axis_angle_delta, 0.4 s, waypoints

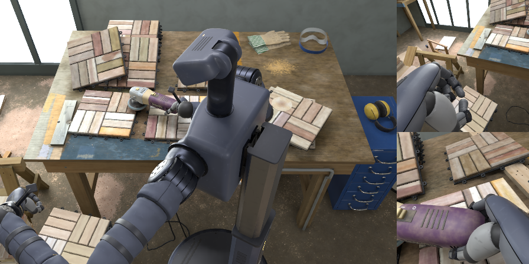R 464 -369 90, 69 6 -72, -6 -99 -14, 36, tips 13 13 127, 19 72 125, 4 57 125, -12 58 122, -27 61 109. L 472 379 322, -16 -44 -88, -94 34 0, 0, tips 18 -37 106, 19 -56 108, 6 -44 74, -10 -40 66, -21 -39 60. Base. Camera -261 698 1380, 32 -58 -75, -88 -48 1

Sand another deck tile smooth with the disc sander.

right position: 0.1 0.2 -1.0; rotation: -0.02 -1.00 0.07 2.5; gripper: 2.2; thumb: 0.9 2.1 -0.2; index: 0.1 -1.9 -0.5; middle: 0.1 -1.0 -0.5; little: -0.1 0.0 0.0
left position: -0.3 0.2 0.0; rotation: 0.10 0.36 -0.93 0.2; thumb: 0.0 -0.1 0.0; index: 0.0 0.0 0.0; middle: 0.0 0.0 0.0; ring: 0.0 0.0 0.0; little: 0.0 0.0 0.0
base: 0.0 0.0 0.0
